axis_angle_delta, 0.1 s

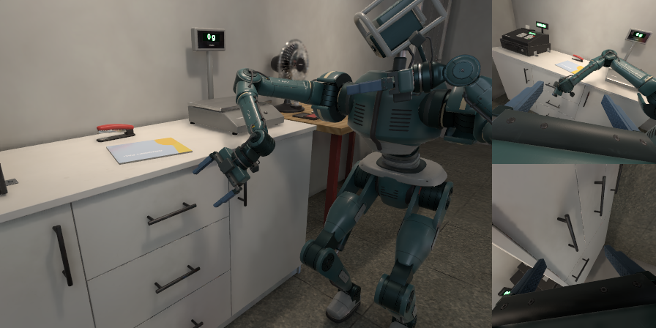R 576 -293 178, 53 -54 -65, -1 77 -64, 110. L 374 42 475, 30 -93 -21, -95 -30 -4, 110. Camera 1128 421 566, -67 -67 -33, -71 71 0

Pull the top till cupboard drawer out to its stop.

right position: 0.0 0.0 -1.9; rotation: -0.01 -0.78 0.63 0.1
left position: 0.0 0.0 -2.0
